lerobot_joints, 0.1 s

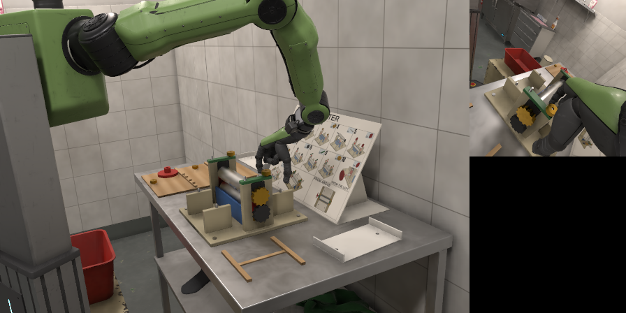R joints -55 117 95 43 50, 387 -355 168, 1 8 -100, 17 98 8, 50, tips 15 4 124, 14 93 125, 7 44 74, -10 40 66. Torso joints 838. Base. Camera -515 -911 533, 77 58 -28, 58 -81 -6
{"j1.pos": -55.0, "j2.pos": 117.2, "j3.pos": 94.8, "j4.pos": 42.9, "j5.pos": 50.3, "grip.pos": 52, "thumb_x.pos": 14.7, "thumb_y.pos": 4.0, "thumb_z.pos": 124.2, "index_x.pos": 14.0, "index_y.pos": 93.3, "index_z.pos": 124.6, "middle_x.pos": 6.6, "middle_y.pos": 43.8, "middle_z.pos": 74.0, "ring_x.pos": -9.9, "ring_y.pos": 40.0, "ring_z.pos": 66.2, "t1.pos": 838.3, "forward.pos": 0.0, "left.pos": 0.0, "turn_left.pos": 0.0}

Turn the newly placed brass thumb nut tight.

{"j1.pos": -54.8, "j2.pos": 118.4, "j3.pos": 95.3, "j4.pos": 40.7, "j5.pos": 51.1, "grip.pos": 50, "thumb_x.pos": 14.5, "thumb_y.pos": 4.7, "thumb_z.pos": 124.2, "index_x.pos": 15.1, "index_y.pos": 88.5, "index_z.pos": 125.7, "middle_x.pos": 6.6, "middle_y.pos": 43.8, "middle_z.pos": 74.0, "ring_x.pos": -9.9, "ring_y.pos": 40.8, "ring_z.pos": 65.8, "t1.pos": 838.3, "forward.pos": -0.1, "left.pos": 0.0, "turn_left.pos": 0.0}
